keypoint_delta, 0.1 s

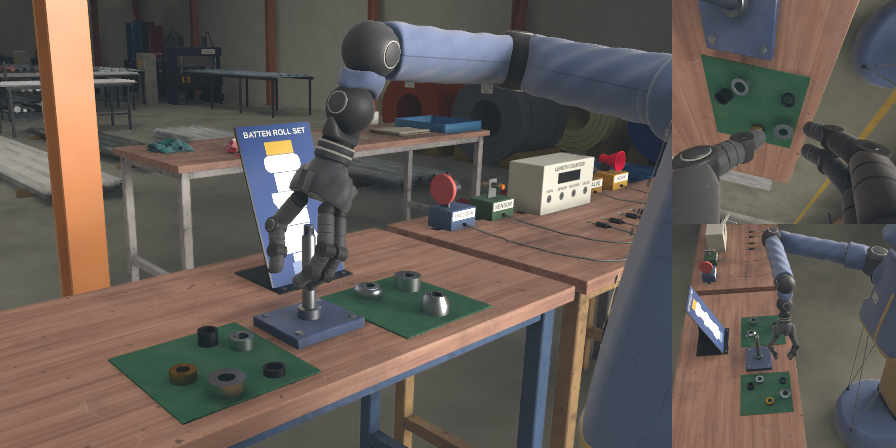R -65 336 1008, -33 92 -19, 72 12 -68, 46, tips 0 -35 177, 15 33 178, -15 33 178. Base. Camera 508, 0 25 97, 100 -1 0

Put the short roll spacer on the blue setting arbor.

R485516493520512519511502498t500500500i500500500m500500500 B500500500
